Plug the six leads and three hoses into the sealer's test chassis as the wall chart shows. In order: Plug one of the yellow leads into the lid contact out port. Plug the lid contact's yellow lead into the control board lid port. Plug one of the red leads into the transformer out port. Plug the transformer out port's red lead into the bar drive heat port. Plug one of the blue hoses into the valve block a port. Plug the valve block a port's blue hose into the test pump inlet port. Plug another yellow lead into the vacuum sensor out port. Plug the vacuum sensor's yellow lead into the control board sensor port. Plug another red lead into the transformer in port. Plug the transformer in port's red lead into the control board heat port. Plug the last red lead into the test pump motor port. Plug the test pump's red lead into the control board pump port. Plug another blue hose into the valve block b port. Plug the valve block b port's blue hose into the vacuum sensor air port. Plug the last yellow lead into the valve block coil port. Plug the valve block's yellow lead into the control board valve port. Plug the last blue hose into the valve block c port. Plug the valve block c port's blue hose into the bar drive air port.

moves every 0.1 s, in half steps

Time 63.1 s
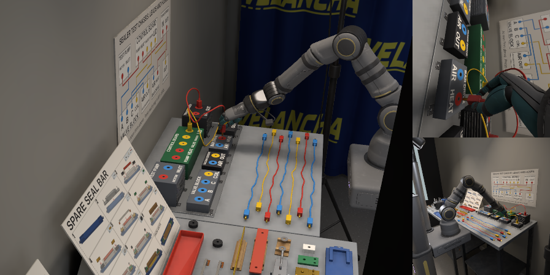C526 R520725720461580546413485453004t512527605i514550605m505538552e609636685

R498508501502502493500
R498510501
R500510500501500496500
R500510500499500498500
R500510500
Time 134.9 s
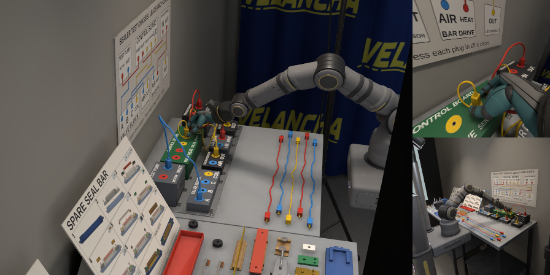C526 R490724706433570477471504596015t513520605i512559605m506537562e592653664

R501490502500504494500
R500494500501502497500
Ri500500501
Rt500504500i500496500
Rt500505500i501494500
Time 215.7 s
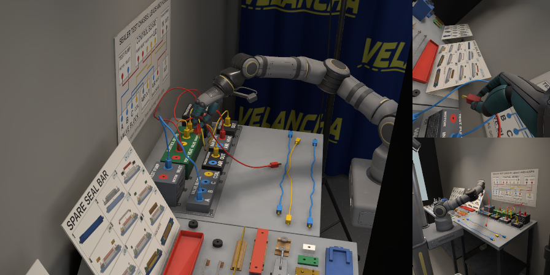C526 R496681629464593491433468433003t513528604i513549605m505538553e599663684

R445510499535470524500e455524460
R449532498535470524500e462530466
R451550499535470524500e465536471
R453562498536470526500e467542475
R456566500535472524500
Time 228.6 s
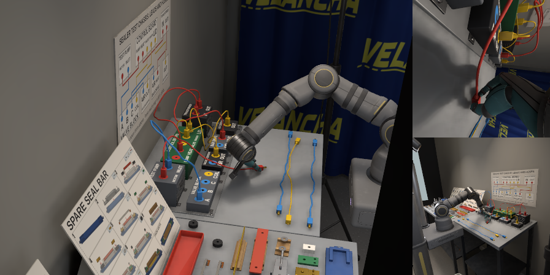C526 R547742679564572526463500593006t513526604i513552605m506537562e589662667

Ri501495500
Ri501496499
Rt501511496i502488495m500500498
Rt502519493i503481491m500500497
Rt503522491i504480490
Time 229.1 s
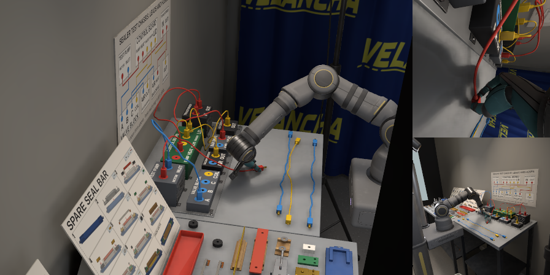C526 R547742679564572526463500593004t513527604i514549605m506537560e589662667

Rm500500497
R500496500
R501490502499500503500i504480491m500500497
R502480499498500507500
R502462499497502511500
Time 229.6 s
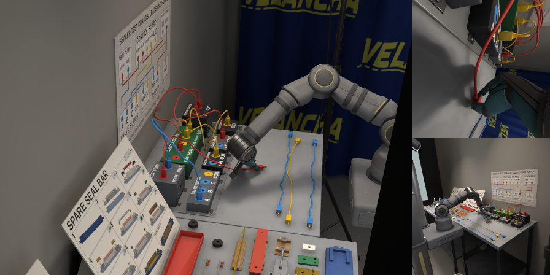C526 R547741679564573525463500593003t513528604i513549605m506537557e589661668

R502446493495502518500m500500498e529456512
R498432482493504525500
R496426468492504532500
R492426448490506539500m500500498
R485432435487506544500
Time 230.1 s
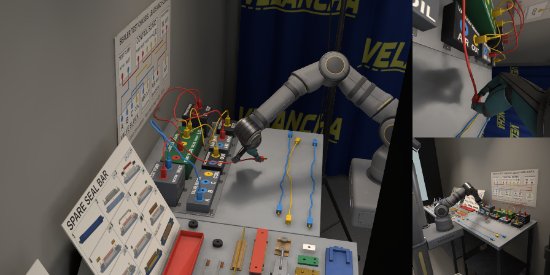C526 R546730675551583521465498594003t513528604i513549605m506537554e596651669

R472440433486506547500
R457448445486506549500e527464493
R436452464487506550500e518478498
R421454484485506551500
R409456498485506551500
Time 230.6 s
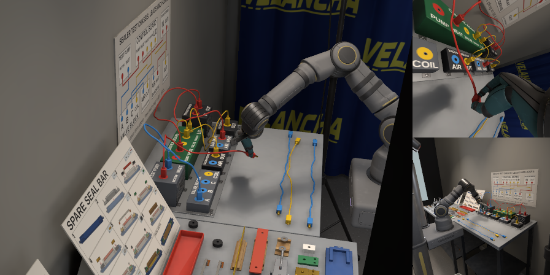C526 R536720665523597512470495595003t513528604i513549605m506537553e601644667

R403456504485506551500
R400456509485506551500
R398456510486506553500e496508506
R399456512485506551500
R399458512487506550500
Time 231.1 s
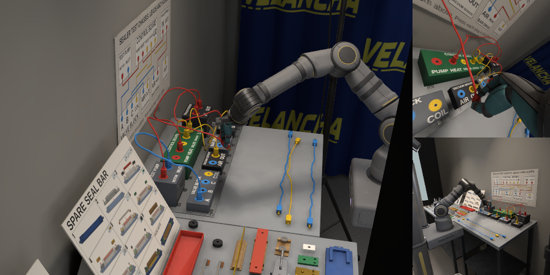C526 R517712666490599502475496597003t513528604i513549605m506537553e601644668

R399458512488506552500
R398460510488506552500
R400464509486506553500
R404474510485506551500e478528503
R411490510487504550500e476532504
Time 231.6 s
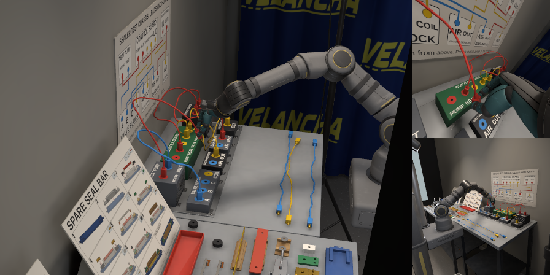C526 R497705667458591495481497598003t513528604i513549605m506537553e597648667

R421514511488504548500e477536505
R438538510489504544500e478536505
R456556506491504537500e480536504
R470564504493504530500
R482560502495502523500
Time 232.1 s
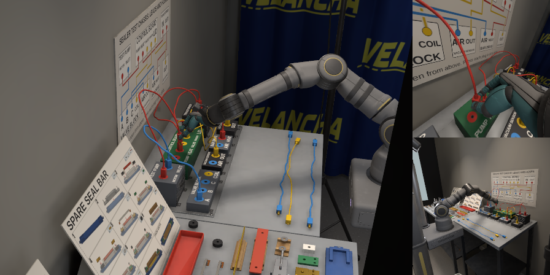C526 R484711669436576490484499599003t513528604i513549605m506537553e593654668

R490546501495502516500
R496532501
R498518501
R499510503499500503500
hold
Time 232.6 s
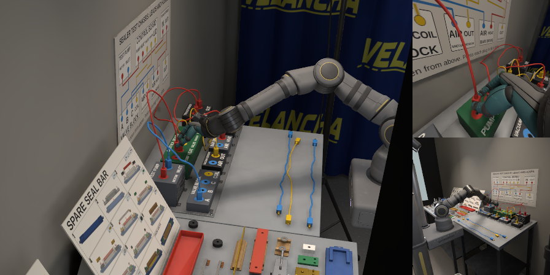C526 R482717669430571489485500599003t513528604i513549605m506537553e591657668

R501500502501500502500
hold
hold
hold
R500506500501500502500
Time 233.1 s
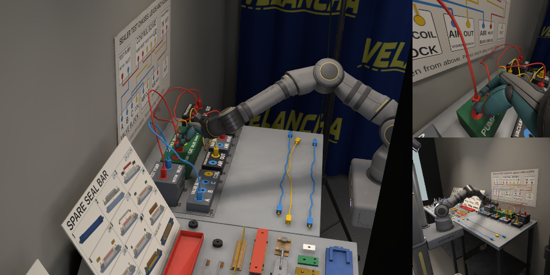C526 R482717669430570490485500599003t513528604i513549605m506537553e591657668

R500514500501500504500
R500518500
R500516500
R500512500
R501510502
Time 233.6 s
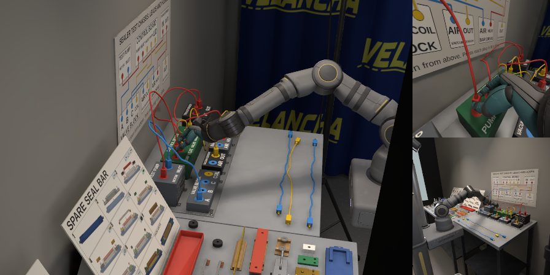C526 R482720669429569490485499599003t513528604i513549605m506537553e591658668

R501508502
R501508502
hold
hold
hold
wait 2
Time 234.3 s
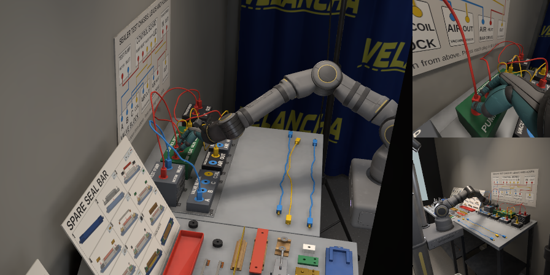C526 R482721669428569490485499599003t513528604i513549605m506537553e590659668

hold
R500502500
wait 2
R500510500t504529485i506472484
R499516498t505531484i507470483
R501524496t505532483i507469481
R501528496i507468481
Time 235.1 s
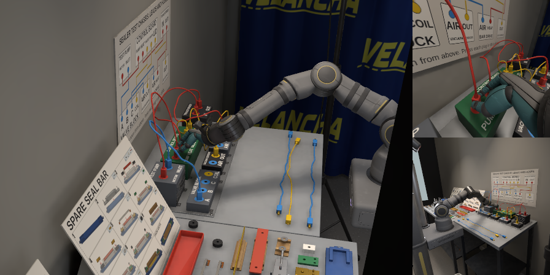C526 R482723669428569490485499599002t514529603i513549605m506537553e590660668

R499526496
R499526496
R496524495
R496520493
R499514492
R500514494t502531484m500501499
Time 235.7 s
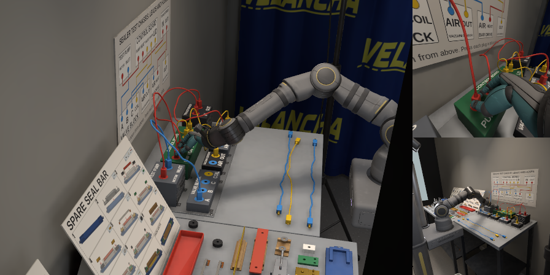C526 R483724669428569491486498599002t515529603i514550605m506537553e589661668

hold
R498514494
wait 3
R497508497
R498502501t500524489i505474487
R498500501t500508497i502491497
R498500501t500499500i500501500
R498500501i500501500
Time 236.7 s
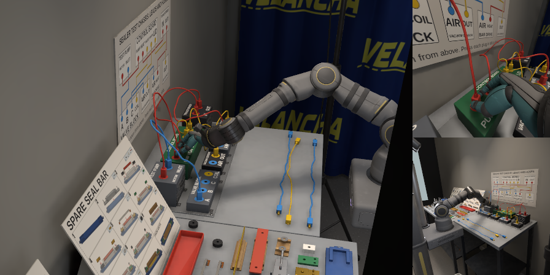C526 R483724669428569490485499599004t515528603i514551605m506538552e590661668

Rt500499500i499502500
Rt500498500
Rt500496500i500504500
hold
Rm500499502
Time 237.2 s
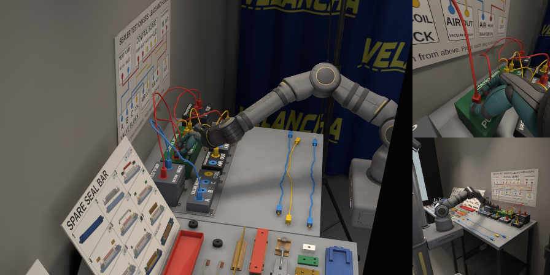C526 R482724669429569490485499599011t515523604i513556605m506538552e590661668

Rt499499501m500499505
Rt498499501m500498506
R503496501i499500500m500499506
R507492502m499500505
R518482505m499500502
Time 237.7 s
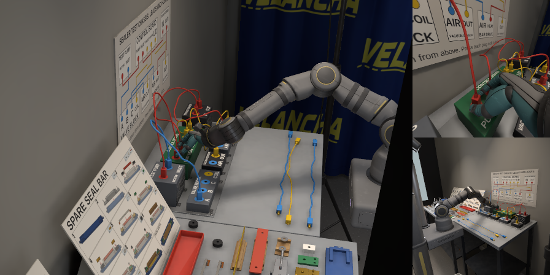C526 R483724669429569490485499599012t513522605i513556606m505536560e590660668

R533468506m500500502
R551454507m500500502
R571444504e557430521
R590442500
R611442493
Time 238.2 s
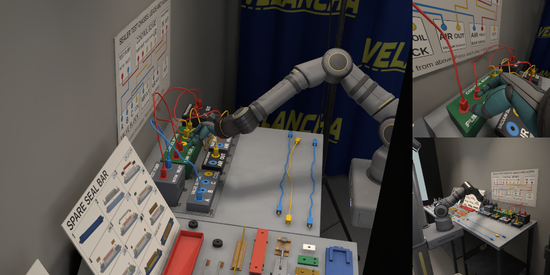C526 R494715669428569490485499599012t513522605i513556606m505536562e597650671

R625448485e595414509
R634454480e602434528
R634460478e601458545
R625462478e597474553
R605468481e584484544
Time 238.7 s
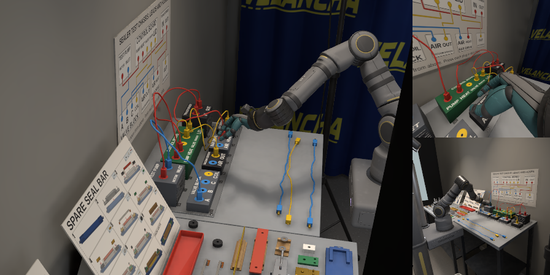C526 R518707666428569490485499599012t513522605i513556606m505536562e616638676

R579474485e562490530
R551484490e542494518
hold
hold
hold
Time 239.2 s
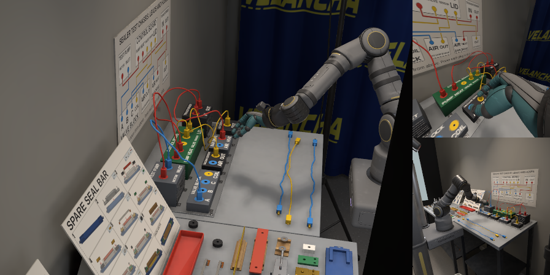C526 R527704664428569490485499599012t513522605i513556606m505536562e624637680

hold
hold
B496499500
B484496500
R503498501 B468491500
B455487500
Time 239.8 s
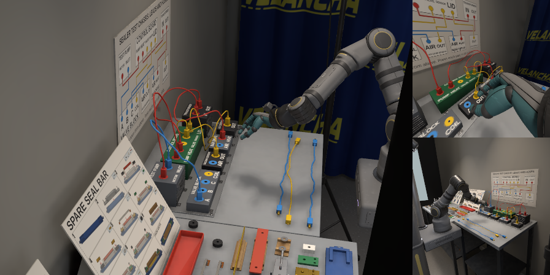C526 R535704664429569490485499599012t513522605i513556606m505536562e630637680

B449486500
B450487500
B459489500
B474493500
hold
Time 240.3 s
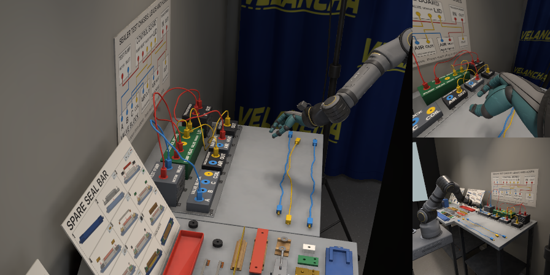C526 R556704666428569490485499599012t513522605i513556606m505536562e652637682

hold
hold
hold
hold
hold
hold
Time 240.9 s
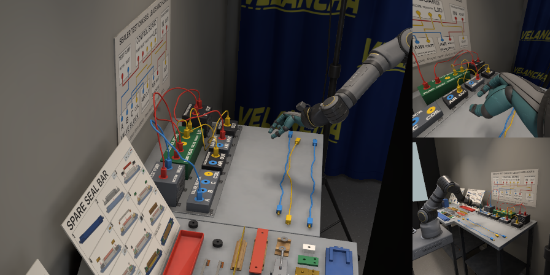C526 R555704666428569490485499599012t513522605i513556606m505536562e653637682

R499502498500496500500
R502504493500492500500
R501510485500482500500e509514520
R503516478500472500500e512528538
R503522470499462498500e515542554
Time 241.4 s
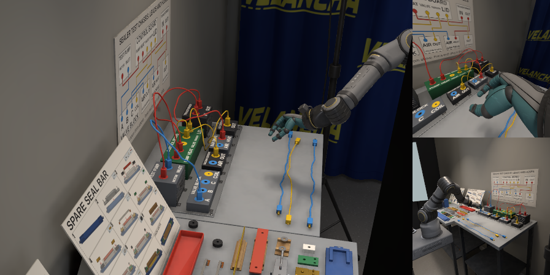C526 R556706663430569484476499597012t513522605i513556606m505536562e654638684

R505526463499456498500e518552562
R504526459500452500500e520558561
R505528456500450500500e521562558
R505526456500448500500e522554548
R505528456500448500500
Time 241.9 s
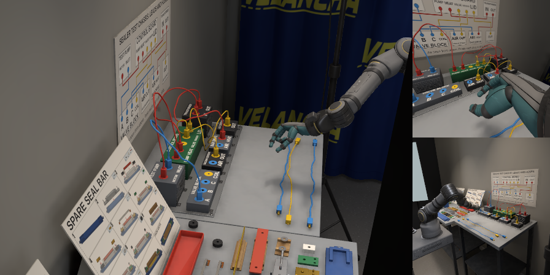C526 R557711655439570463447499585012t513522605i513556606m505536562e657648695

R505528456500448500500e516544535
R505530456500448500500e513548534
R504528454500448500500e509544529
R503528457500448500500
R503528457499448498500
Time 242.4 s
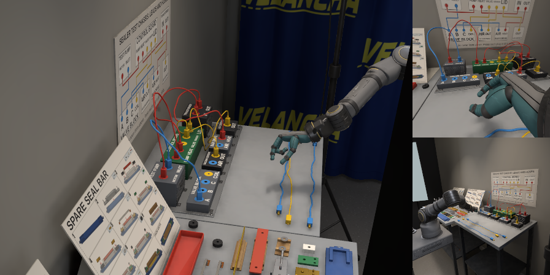C526 R558716646455570445422499563012t513522605i513556606m505536562e659656700

R502528455499448498500
R504532454499448498500
R502536455500450500500
R504546454500454500500
R503556457500460500500
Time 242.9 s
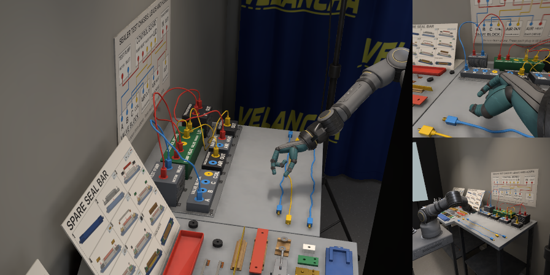C526 R559723636475571434406499534012t513522605i513556606m505536562e655658700

R504564459499468498500
R503566463499476498500
R502554472500484500500
R502540480500490500500
R501524489500494500500
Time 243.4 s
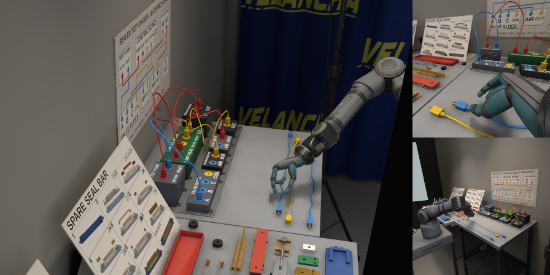C526 R560734630485571431402500521012t513522605i513556606m505536562e649666701

hold
hold
hold
hold
R499504492
R498510482
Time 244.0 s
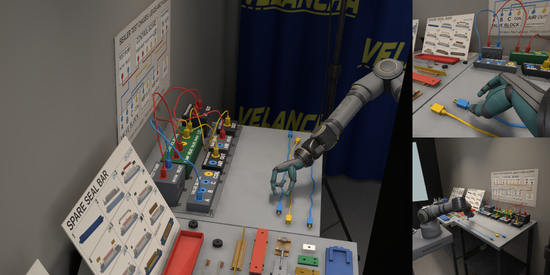C526 R560735630486571431402500520012t513522605i513556606m505536562e648668701

R495518466
R492526454502498499500
R493532458
R495534466
R498528480500500500500
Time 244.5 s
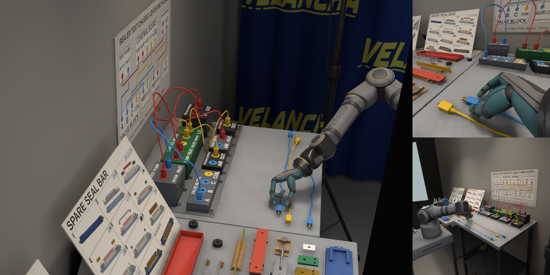C526 R559740622487571431402500519012t513522605i513556606m505536562e643675701

R499520490t499503500i500496500
R499512496t500505500i501494500e502526506
Rt500505500
Rt500505500i501494500
Ri500497500
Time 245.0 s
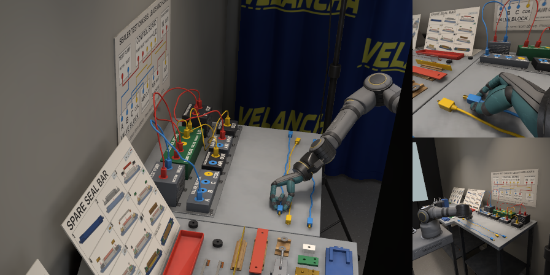C526 R559742622487571431402500519005t513526605i513551606m505536562e643680702

R498502501t500507498i501492498m500500499
Rt501514495i502485494m500500497
Rt501520492i503480491
Rt501518493i503483492m500500497
Rt501520492i502482491m500500497
Rt502521491i498480490
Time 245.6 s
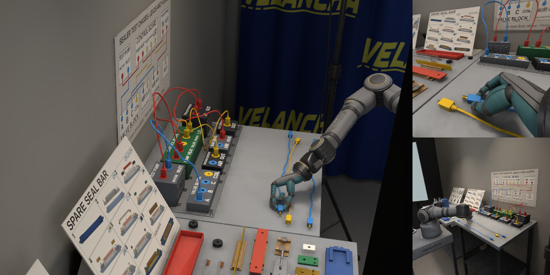C526 R559743622487571431402500519003t513528604i513549605m505537558e643680702

Rm500500497
R500496500
R500488500503498501500t501515495i501485494m500500497
R498474501508496504500t501509498i500491497
R498458501512492505500m500500498
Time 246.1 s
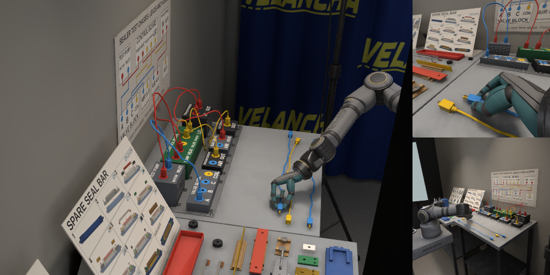C526 R559741622487572432402499518003t513527604i513550605m505537554e643679701

R490448501517488507500m500501498
R482440502525484511500t501510497i501491497
R469444502530480514500
R457448503537478515500
R449456504539476517500
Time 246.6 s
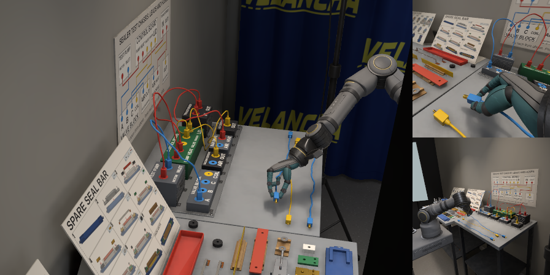C526 R554731623488582444401490506004t513527605i513550605m505538553e640662695

R443460506542474518500
R439464507542474520500
R437466508542472520500t501511496i502490496
R437466508542472520500t501513495i502487495
R437466508542472520500t502516494i503485494
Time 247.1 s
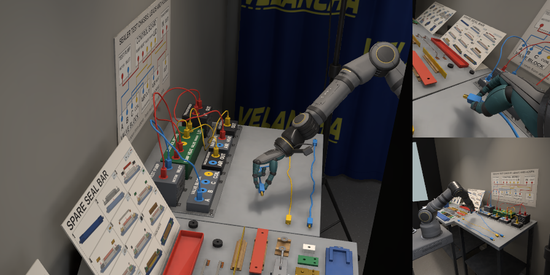C526 R543726624486593466404479484004t513527604i513550605m505538553e634647679

R437466508542474520500t502518493i503483493
R437466508545474521500t502519493i503481492
R437466508545474521500t502521491i503479490
R439466507542474520500
R440466509542474520500
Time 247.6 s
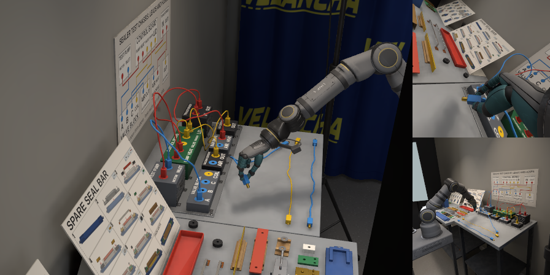C526 R531720627477597489411475461002t511529604i516549605m505538553e629641662

R442468508542474518500t506520492
R440470509544474519500
R440470509544474519500
R440472509544474519500
R440472509542472520500
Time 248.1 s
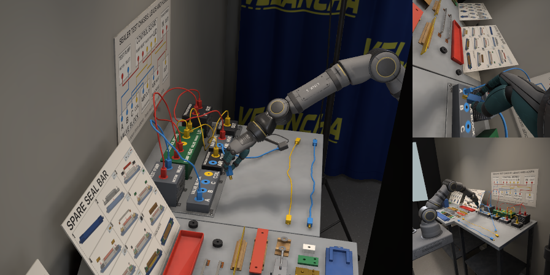C526 R519714629465593511423479440003t513528604i515549605m505538553e625642651

R442476508542472520500e475524462
R442482508542472520500e473528462
R446494507542474520500
R452510507542474520500
R460530507540476519500
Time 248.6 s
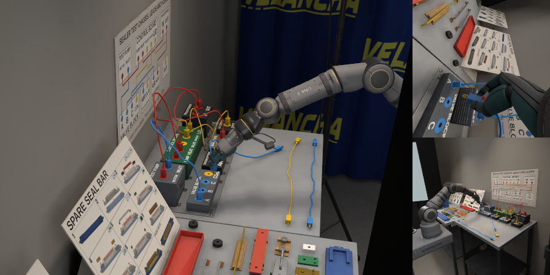C526 R508713631451582528438489423003t514528604i515549605m505538553e620647645

R466548507537478517500t504522491i502480491
R474558504530482514500t503519493i501483493
R480562504525486511500t503516494i501485494
R487554504517490507500t500509497i501492497
R492540502510492505500e487526506
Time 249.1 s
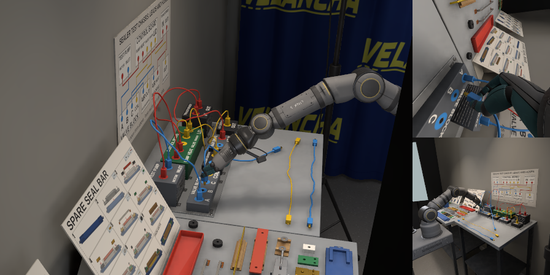C526 R503723632441572536447499415003t517528604i513550605m505538553e615655647

R496524501506496504500
R499514503503498503500
hold
R501504502
Rt498509498i502490497
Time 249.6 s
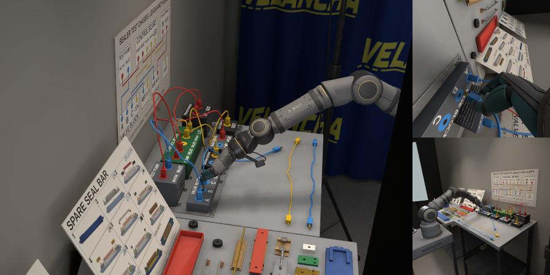C526 R503725632440571537448500415003t516528604i513550605m505538553e614657647

hold
hold
hold
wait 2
R501498502
hold
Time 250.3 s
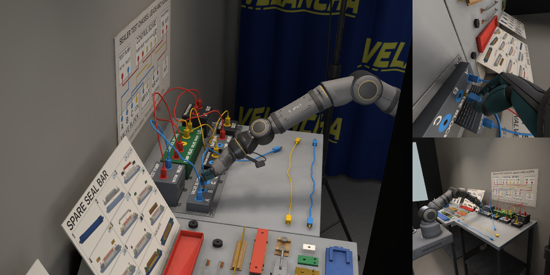C526 R503726632440571537448500415004t515527605i514550605m505538553e614657647

R501496502t498510497
hold
hold
hold
hold
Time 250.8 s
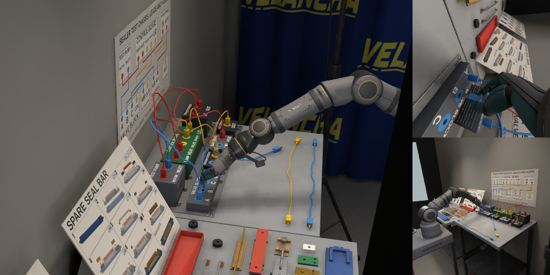C526 R503725632440571537448500415004t513528604i514550605m505538553e614657647

R501502502508498504500
R501506502513498508500
R500510500518500511500
R500510500519500513500
R502510499516500510500
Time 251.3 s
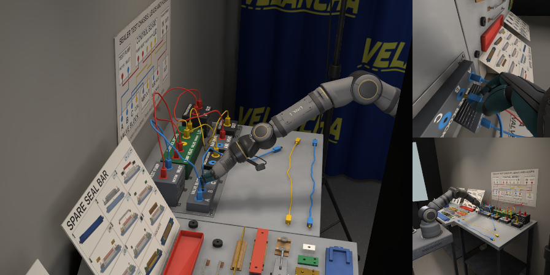C526 R503727632436564542448505415004t513528604i514550605m505538553e614657648

R501508502
R501508502
R500508500
R500508500
R501508502
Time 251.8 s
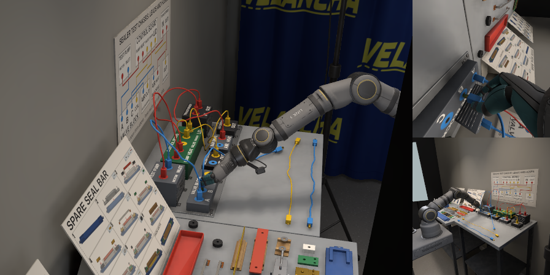C526 R503728632435561544448507415004t513528604i514550605m505538553e613658649

hold
hold
hold
hold
hold
R499508504
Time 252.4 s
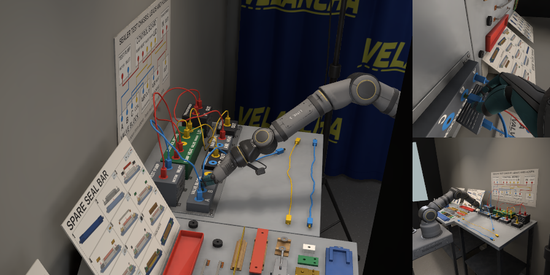C526 R503729632435561544448507415004t513528604i514550605m505538553e613659649

R500516506t501514495i502486495
R501522508t501515495i502484494
R501526508t503518493i503481492
R502526506t503521491i504477490
R502524506t504524489i505474487
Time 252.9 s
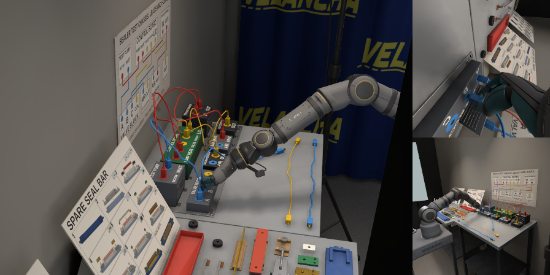C526 R503731632434561544448506415003t511529604i513551605m505538553e612661651

R500522506t505527487i506471485
R501520508t507529485i507468481
R502518508t508530484i508467480
R504516507i507467480
Rt507530484
